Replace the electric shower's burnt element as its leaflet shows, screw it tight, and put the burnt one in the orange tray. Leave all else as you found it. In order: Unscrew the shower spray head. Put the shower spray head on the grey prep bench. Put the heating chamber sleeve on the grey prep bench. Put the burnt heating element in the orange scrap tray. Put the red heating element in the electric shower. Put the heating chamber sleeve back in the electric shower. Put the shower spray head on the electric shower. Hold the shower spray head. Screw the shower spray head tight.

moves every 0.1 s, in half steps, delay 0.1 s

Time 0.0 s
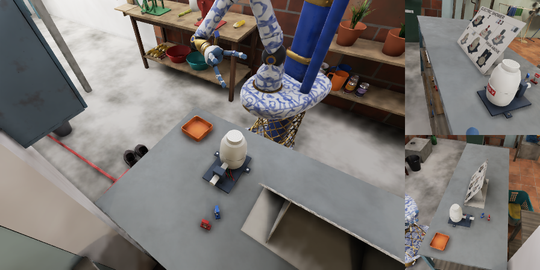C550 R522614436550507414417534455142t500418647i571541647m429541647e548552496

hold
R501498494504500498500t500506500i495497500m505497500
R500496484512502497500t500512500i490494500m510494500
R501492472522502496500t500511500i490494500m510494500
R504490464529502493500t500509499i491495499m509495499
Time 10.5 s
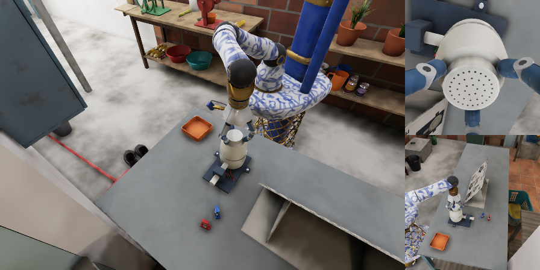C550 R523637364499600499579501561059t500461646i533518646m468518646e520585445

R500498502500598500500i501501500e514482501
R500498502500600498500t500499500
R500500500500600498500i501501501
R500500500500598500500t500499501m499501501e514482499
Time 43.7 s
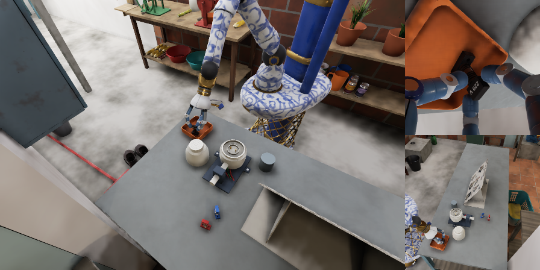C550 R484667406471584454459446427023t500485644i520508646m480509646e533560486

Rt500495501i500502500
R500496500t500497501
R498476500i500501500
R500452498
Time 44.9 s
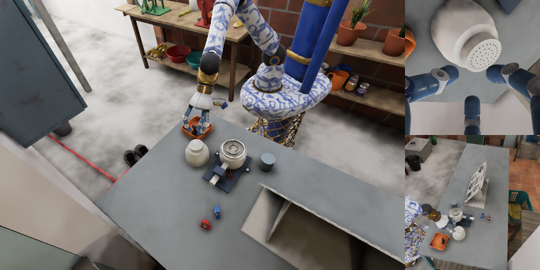C550 R487647382474583450464444425034t500475646i522512646m478512646e529563481

R513498393494492501500
R513502393494492501500e475540427
R511506395496492502500e479546426
R511510395496492504500e486550420
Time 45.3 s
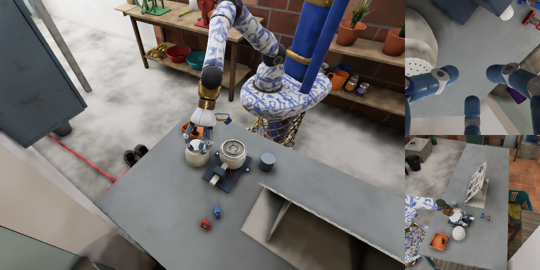C550 R490646359477581446469442425034t500475646i522512646m478512646e523570464

R513512395496492504500
R511514395494492501500
R511518393494492501500
R511520395494492503500
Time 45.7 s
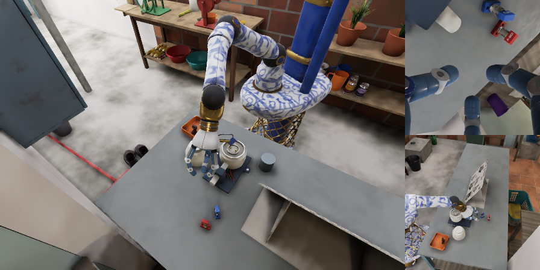C550 R492648335481580443474440424034t500475646i522512646m478512646e521583446

R510524399494494503500
R509526406496494504500
R507524426496494504500
R503518452
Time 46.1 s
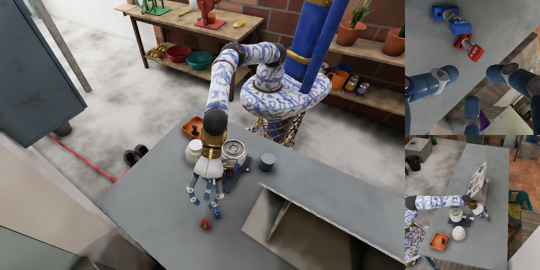C550 R495654310484578440479438424034t500475646i522512646m478512646e526600426

R500510476
R499504492498500502500
hold
hold
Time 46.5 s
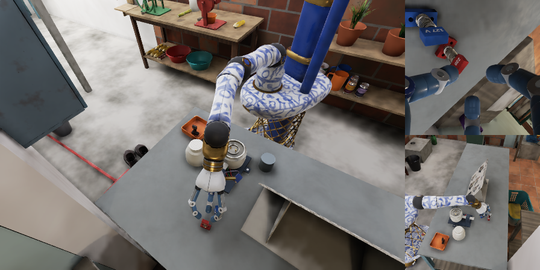C550 R496656303485577439481437425034t500475646i522512646m478512646e530607419

hold
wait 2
R498498500
hold
hold
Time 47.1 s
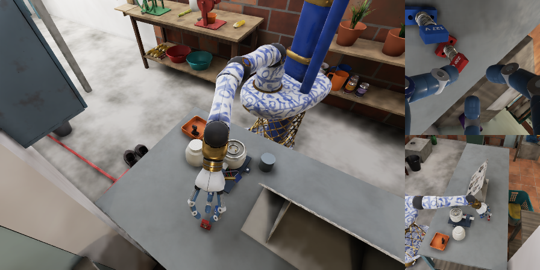C550 R495656303484577438481436425034t500475646i522512646m478512646e530607419

hold
R500516500500504500500t500497500i502502500m498502500
R498532498500508500500
R498536496500506500500t500498500m498501500
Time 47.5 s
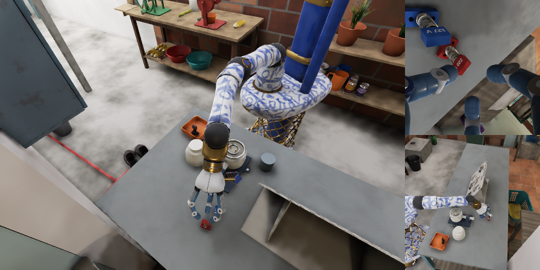C550 R495659303483577439479436426036t500473646i523513646m478513646e530607419

R500536498500504500500
R500532500
R500526502
R502516502
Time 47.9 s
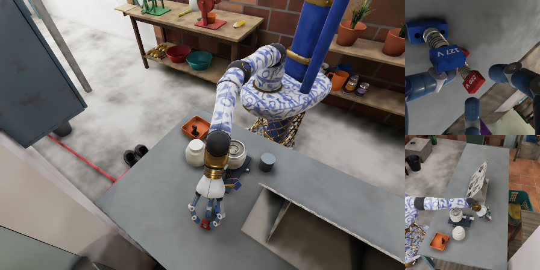C550 R495665303482577439477436426039t500472646i524514646m476514646e530610418

hold
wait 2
R498500500t500505500i496497500m505497500
R500502500t500511500i491494500m509495500
R500502500t500512500i490494500m510494500
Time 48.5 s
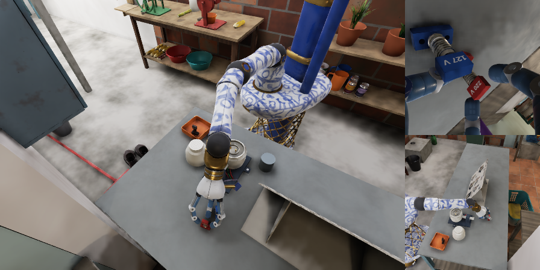C550 R495668303482577439478436426037t500474646i523514646m477513646e530611418

R500500500t500502499i498499499m503499499
Rt500502498i495497497m506497497
Rt500504497i490495495m510495495
Rt500506497i489495495m511495495
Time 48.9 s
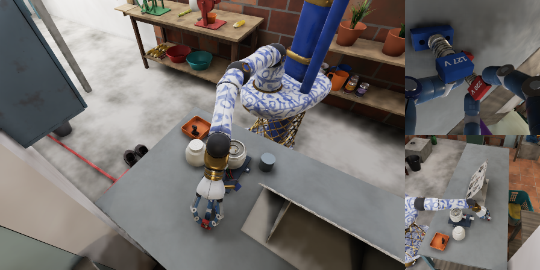C550 R495668303482577439478436426022t500482646i518509646m483509646e530611418

R500496500
R500476500
R500452502
R503436506e499472510
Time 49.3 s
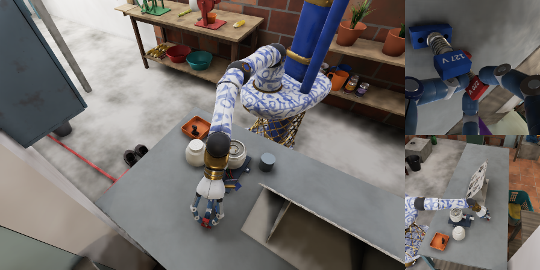C550 R495666303482577439478436426016t500487643i517506645m484507646e530610418

R507430515500502500500e494460520
R518432540500506500500
R532440565500508500500
R536452584500508500500
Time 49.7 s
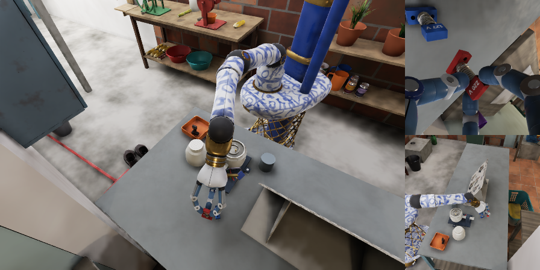C550 R496653305481577439477436427016t500487643i517506645m484507646e529599424

R541460593502510498500
R543468595502510498500
R545472597502510498500e528414577
R543476597502510498500
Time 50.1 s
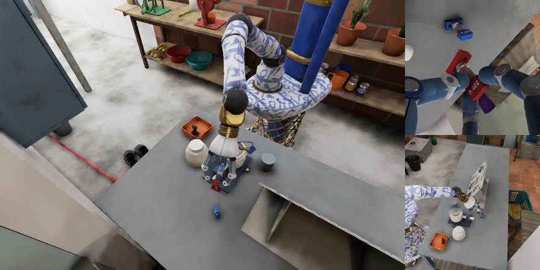C550 R505643324476576440472435429016t500487643i517506645m484507646e531574442

R543478597502508498500
R545480597502508498500
R545486597502510498500
R541494591504510498500
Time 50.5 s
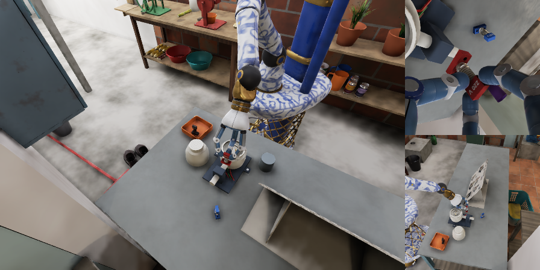C550 R516637348471576442467435432016t500487643i517506645m484507646e543557458

R536504580504508498500
R525516551502504498500
R512526523502502498500
R503520506
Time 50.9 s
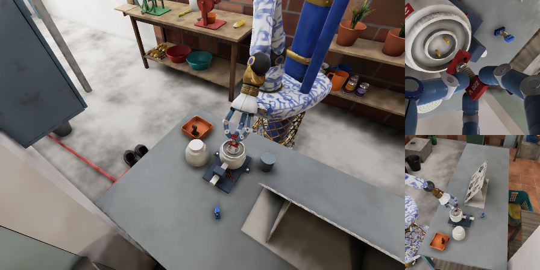C550 R524638364468576444463436433016t500487643i517506645m484507646e558548467

hold
hold
hold
R498510500500506500500
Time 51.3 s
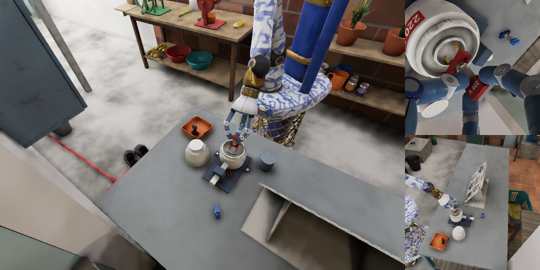C550 R524640365468577445462436433016t500487643i517506645m484507646e558549467

R498520498500512500500
R502522498
R502520500
R500518500500502502500
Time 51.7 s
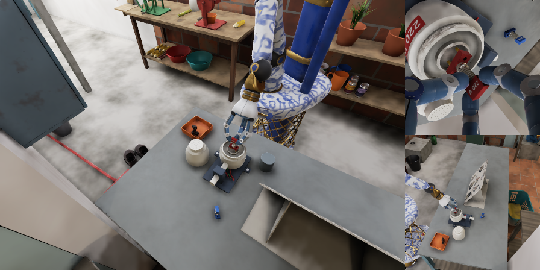C550 R524644365466577447459437435016t500487643i517506645m484507646e559549464

R500516500
R500508500500500500500
hold
R500502500
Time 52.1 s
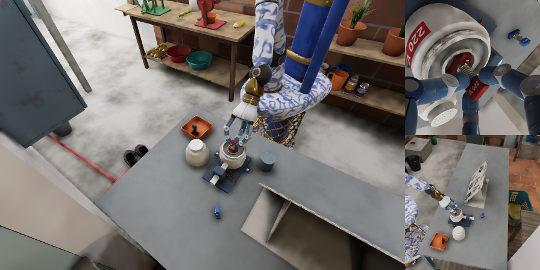C550 R524647365465577447459436435016t500488643i517506645m484507646e559550462

hold
Ri491498496m509497495
Rt500496502i494500498m506499497
Rt500490503i501504500m499503500
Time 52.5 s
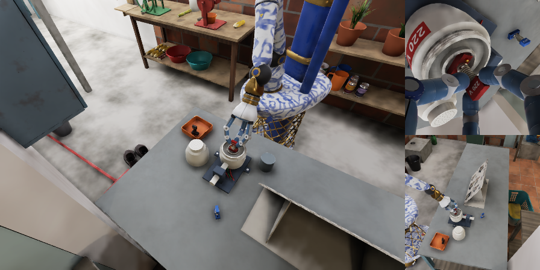C550 R524647365465577447458436435016t500488643i517506645m484507646e558550462

Rt500487503i506506501m494506501
Rt500490502i506506501m494506501
hold
R500496500
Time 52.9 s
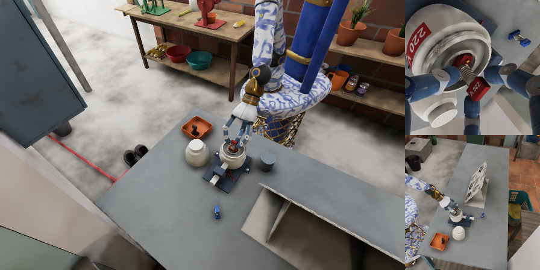C550 R524647365465577447458436435033t500475646i521512646m479512646e558550461

R500478500
R502460500
R510456499502496500500
R525464494504490498500
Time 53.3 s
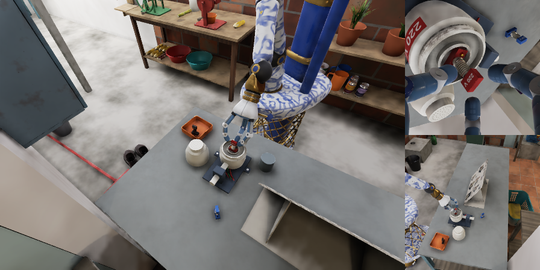C550 R524643365465577447458436435037t500474646i523513646m477514647e560549464

R552482487506484497500
R574502483511478495500
R584520480513474493500e473510485
R584534480511474493500e466516477
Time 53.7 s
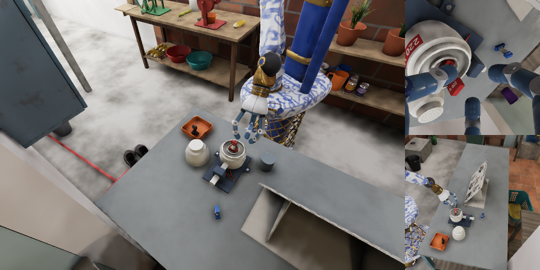C550 R535639363473581447465441427038t500474646i523514646m477514647e560548466

R576542481511474495500
R568546485511476495500
R547540491509482495500
R529530495506488497500
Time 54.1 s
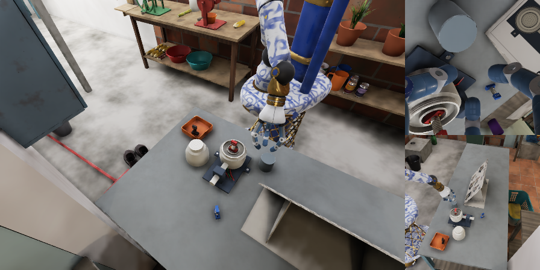C550 R552648359485586451478449417038t500474646i523514646m477514647e554552459

R512516497502494498500
R504506498
hold
hold
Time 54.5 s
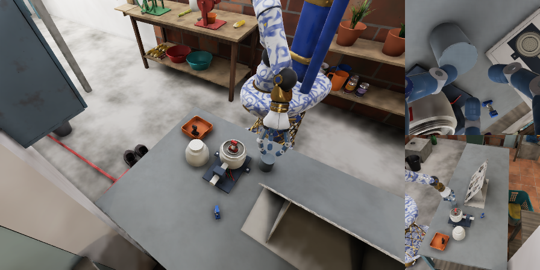C550 R557652358489587452482451415038t500474646i523514646m477514647e551554455

R500502500t500496500i503501500m497501500
R500508500t500491500i508504500m493504500
R500514500t500486500i512507500m488507500
R500518502t500487500i512507500m488507500
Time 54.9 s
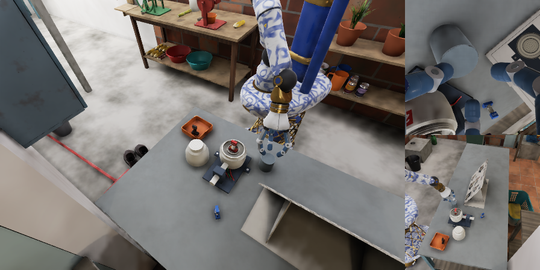C550 R557653358490587452482451415049t500467646i528516646m472516647e551554455

R500526502
R500534500
R500538500m499501500
R500538502
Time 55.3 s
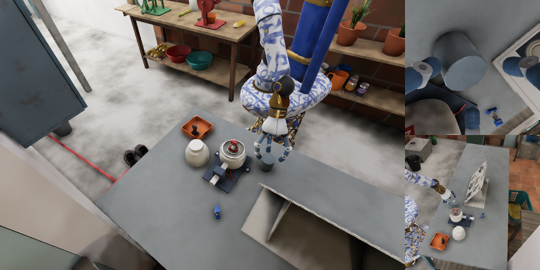C550 R556660358490587452482451415071t500457646i538522646m462522647e551556452

R498534502
R498528500
R500514500
hold
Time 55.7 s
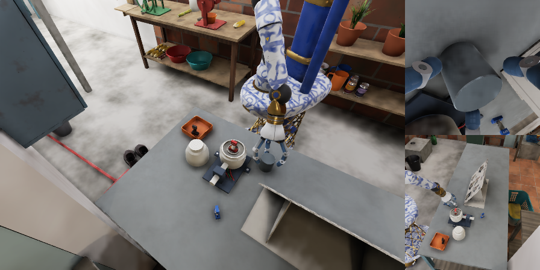C550 R556667358490587452482451415071t500457646i538522646m463522647e552558447

hold
Rt500505500i495497500m505497500
R500500500t500511500i490495500m510494500
Rt500512500i490494500m510494500
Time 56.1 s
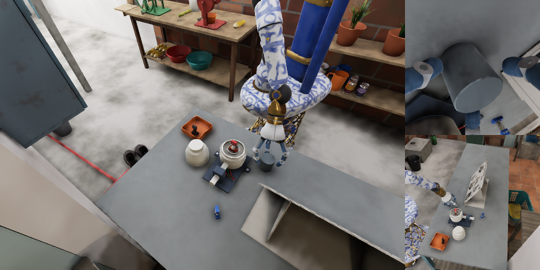C550 R556667358490587452482451415065t500459646i536520646m465521647e552558447

Rt500502500i497499500m503498500
Rt500503499i494497498m506496498
Rt500507497i490494496m511494496
R500490500t500508497m511494496
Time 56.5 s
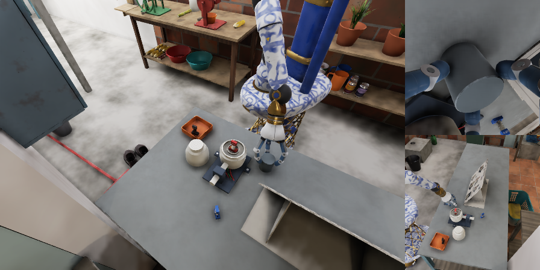C550 R556667358490587452482451415054t500465646i530518646m470517647e552558447

R500470502
R496446502502504498500t500507498e487490533
R488426501502508498500e488488541
R476416504502510498500
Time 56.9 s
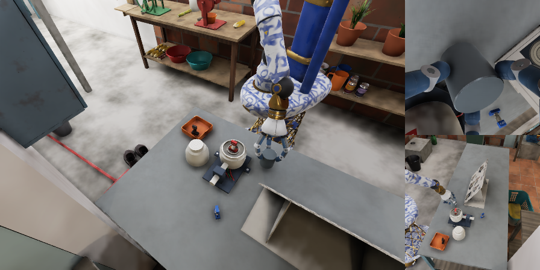C550 R556658358489588453480452415052t500466646i530517646m471517646e551556451

R467414507504512498500
R457418508504512498500
R449424509504512498500
R441430510504514498500
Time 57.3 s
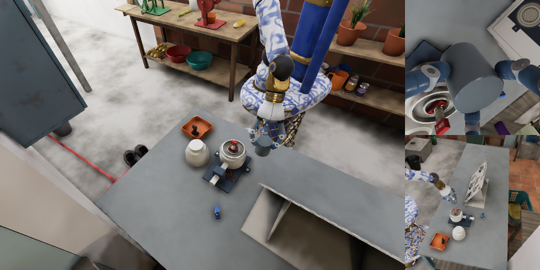C550 R548640360486589456472454416052t500466646i530517646m471517646e551552461

R431436511504514500500
R424454513502512500500e482502518
R422474516502512498500e473508513
R432496513502510498500
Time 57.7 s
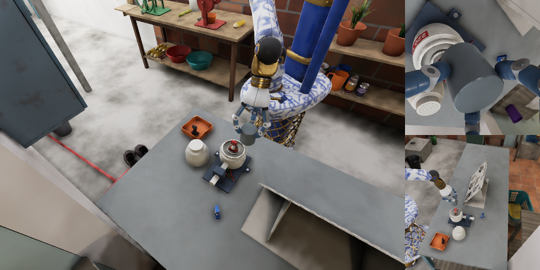C550 R534629363483590460464456417052t500466646i530517646m471517646e550552466

R457512508502508500500
R478514504
R492506503
R498502502
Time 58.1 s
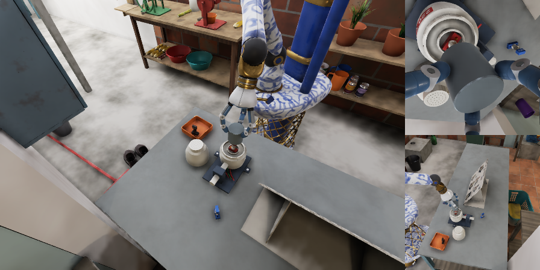C550 R524630365482591462459458419052t500466646i530517646m471517646e546554467

hold
hold
hold
R500518500498500502500
R500540500494500503500
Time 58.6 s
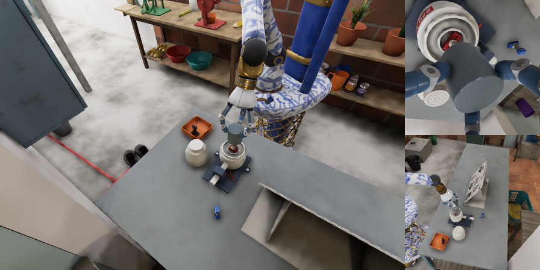C550 R524630365481591462459457419052t500466646i530517646m471517646e546554467

R500546500i490496497
R500544502
R500540502
R500534502
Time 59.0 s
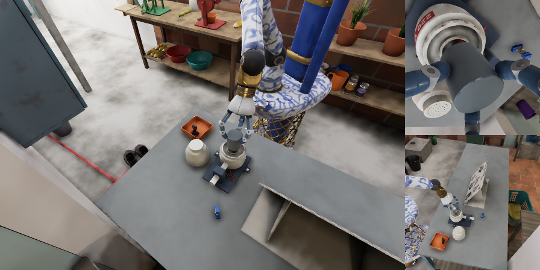C550 R523638365480589459460455420052t500466646i530517646m471517646e545554465

R502526500
R500518500
R500508500
hold
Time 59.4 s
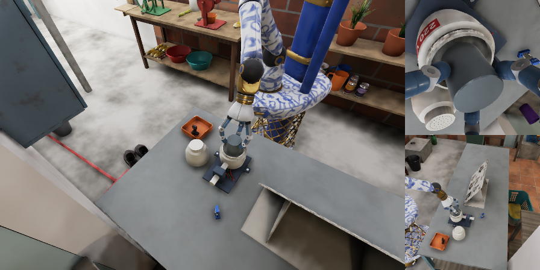C550 R523646365480589459460455420052t500466646i530517646m470516646e544555463

hold
Rt500503500i495497499m505497499
Rt500499500i500499500m500499500
Ri501500500m499500500
Rt500498500i501501500m499501500
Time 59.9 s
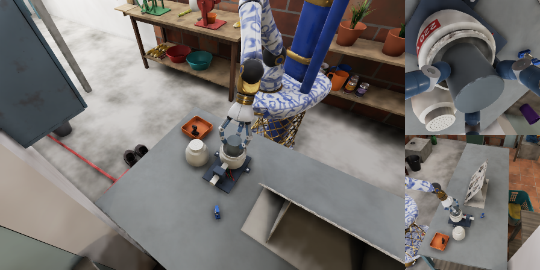C550 R523646365480589459460455420053t500466646i531518646m470517646e544555463

Rt500498500i501501500m498501500
Rt500497500i502501500m498501500
Rt500497500i502501500m498501500
Rt500497500i502501500m497502500
R500500500
Rt500498501i501501500
R500488500
R500466500
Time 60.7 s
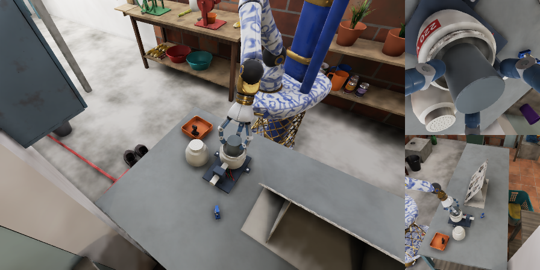C550 R523646365480589459460455420063t500460646i534520646m465520646e544555463

R496448502502496500500e498496520
R492442501506488499500
R476452502512480499500
R457472504516474500500
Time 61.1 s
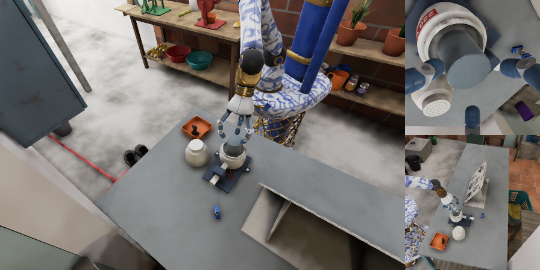C550 R523636365482590460463456418064t500460647i535520646m465520646e543555466

R445492507518470500500
R441508510518468500500
R443516508518468500500
R445522507518470500500
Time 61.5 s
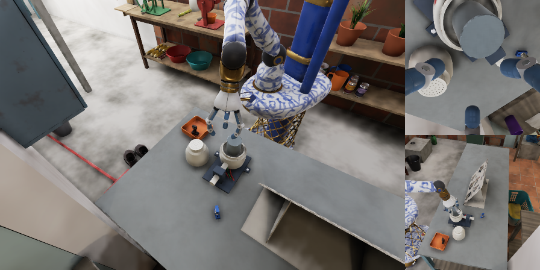C550 R512633367490595469483468407064t500460647i535520646m465520646e532562465

R449526507518472500500
R449530509518470500500
R449532507518470500500
R451534505518470502500
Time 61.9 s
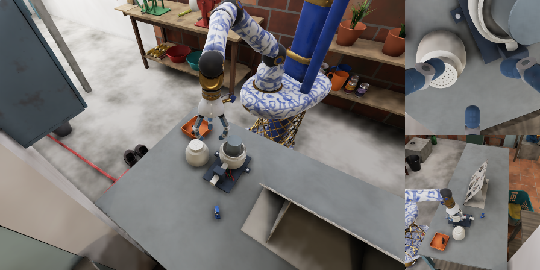C550 R500639369497598481505481402064t500460647i535520646m465520646e523572459

R455534506518470502500
R459536506516472502500
R465534505514476501500
R478526504512482501500
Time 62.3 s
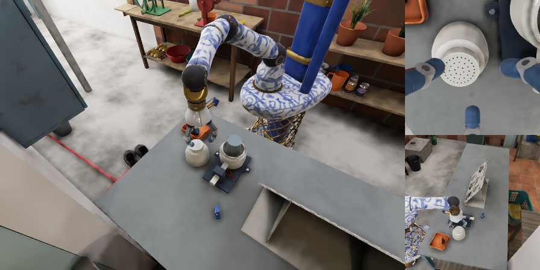C550 R490647371500600494528494404064t500460647i535520646m465520646e518583451

R488514501506490501500
hold
R500500502
hold
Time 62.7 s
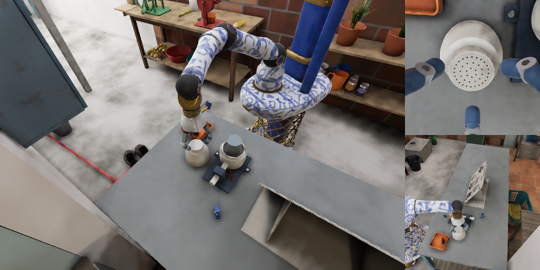C550 R486651372500600499536499407064t500460647i535520646m465520646e518587447

hold
R500516500t500497500i503502500m497502500e492510501
R500532502e487516505
R500536502500498500500
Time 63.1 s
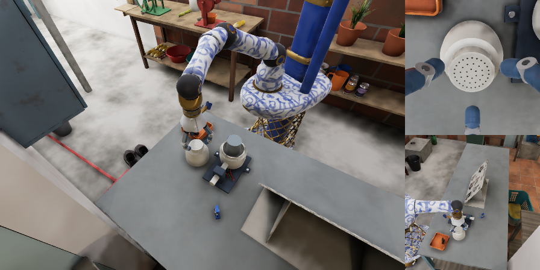C550 R487652372500600499536499407066t500459647i535521646m465521646e517588447

R500530500
R502518500
hold
hold
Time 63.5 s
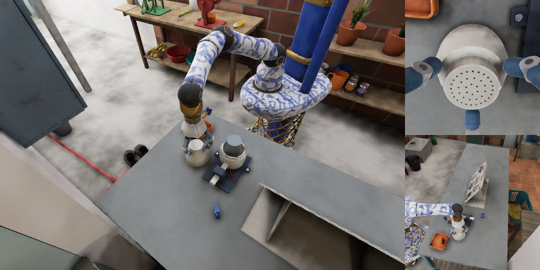C550 R486659372500600499537500407071t500457647i537522646m462522646e515590448

R500500500
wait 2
Rt500506500i496497500m504497500
Rt500511500i491494500m509494500
Rt500504500i495497500m505497500
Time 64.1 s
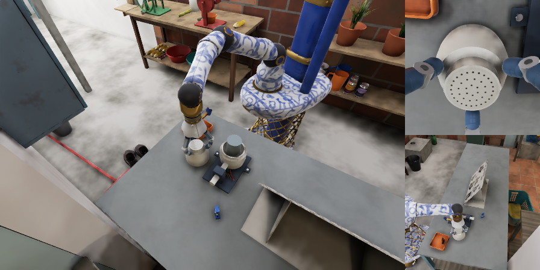C550 R486659372500600499537500407069t500458647i537522646m463521646e515590448

Rt500514496i482489495m519489494
Rt500525490i469482485m531482485
Rt500530487i464480480m536480480
R500488500t500528488i466481482m533481482
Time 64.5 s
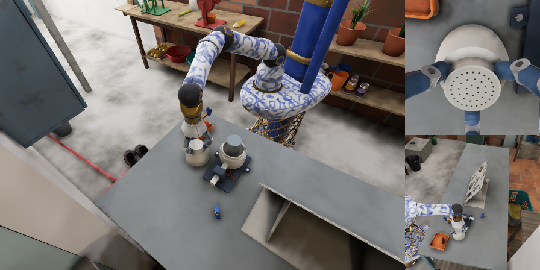C550 R486659372500600499537500407051t500466646i529516646m471516645e515590448

R500468500500496500500t500526489i468482483m532482483
R502450500500486500500t500525490i469482484m531482484
R504442498500474500500t500524491i470483485m530483485
R506440499500468500500i471483485
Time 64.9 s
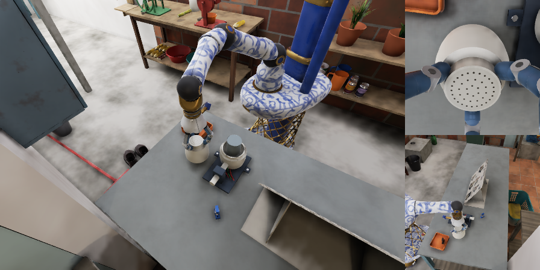C550 R487652372500600499541499409051t500467645i529517646m471517645e517588448

R510438497500464500500t500523491m529483486
R517438496500464500500
R520442496500464500500
R524444496500464500500
